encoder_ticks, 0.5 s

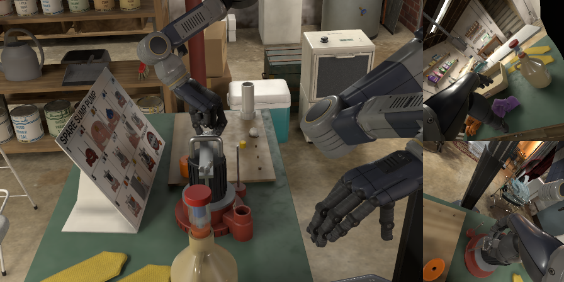R joints 15 83 -106 43 128 -95 -125, 505 -109 204, 0 0 -100, -87 49 0, 23, tips 10 27 125, 24 63 126, 6 66 126, -10 40 66, -21 39 60. L joints -3 51 79 121 0 -115 -81, 390 428 311, 26 8 -96, -96 1 -26, 96, tips 15 12 123, 21 -106 124, 4 -106 125, -13 -107 122, -28 -104 102. Torso joints 728. Base. Camera 669 916 789, -14 -85 -51, -98 19 -5
2220,2993,842,2541,3502,967,622,23,10,27,125,24,63,126,6,66,126,-10,40,66,-21,39,60,2014,2634,2944,3420,2047,741,1132,96,15,12,123,21,-106,124,4,-106,125,-13,-107,122,-28,-104,102,728,0,0,2048

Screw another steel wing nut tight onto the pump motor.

2247,2990,851,2554,3502,987,660,2,16,39,121,23,57,123,6,59,123,-10,40,61,-20,39,56,2012,2633,2944,3423,2046,741,1132,96,15,12,123,21,-106,124,4,-106,125,-13,-107,122,-28,-104,102,728,0,0,2048
